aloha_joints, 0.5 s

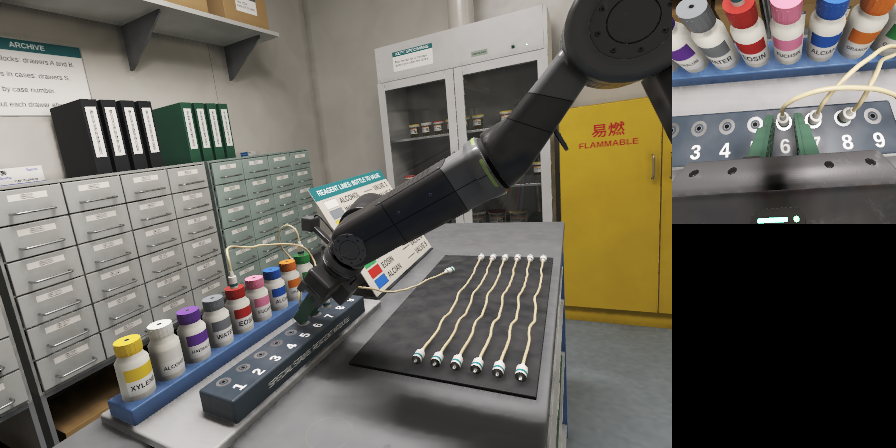R joints -5 40 75 -10 23 13, 763 -12 72, 67 0 -74, 0 -100 0, 23. Torso joints 339. Base. Camera 331 519 356, 53 -82 -19, -85 -52 -13
[-0.096, 0.705, 1.315, -0.178, 0.395, 0.234, 0.21, 0.339, 0.000, 0.000, 0.000]

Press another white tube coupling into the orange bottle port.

[-0.088, 0.658, 1.328, -0.146, 0.452, 0.171, 0.21, 0.339, 0.000, 0.000, 0.000]
